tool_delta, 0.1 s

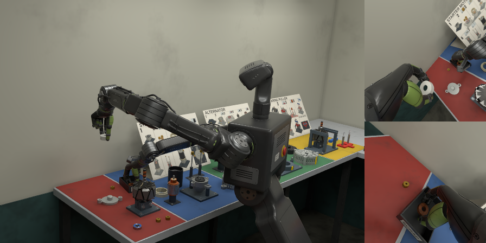R -191 835 1920, 0 100 1, -71 -1 71, 34, tips 15 23 124, 24 71 125, 6 73 125, -10 43 56, -22 42 51. L -282 533 1697, 1 100 -1, 43 -1 -90, 33, tips 15 -22 124, 24 -69 125, 7 -71 125, -10 -43 56, -22 -42 51. Base. Camera 854, 2 26 97, 100 -6 0

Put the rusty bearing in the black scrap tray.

R500500489500500500503t500499500i500502500m500500500r500499500l501500500 L500500500500500500485t502467489i498516495m499516494r500500500l500500500 B500500500
